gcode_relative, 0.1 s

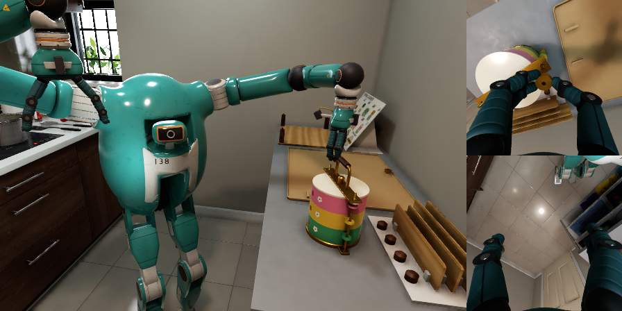R 288 -301 357, 0 0 -100, 0 100 0, 126, tips 0 -75 146, 12 74 147, -12 74 147. L 507 372 214, 0 0 -100, -36 93 0, 17, tips 0 19 145, 12 -14 146, -12 -17 146. Base. Camera 992 -353 519, -76 54 -36, 57 82 3

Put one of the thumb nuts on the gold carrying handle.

T2 G91 G1 X-2.1 Y-1.5 Z-1.0 A-0.2 B0.0 C0.0 S2.4
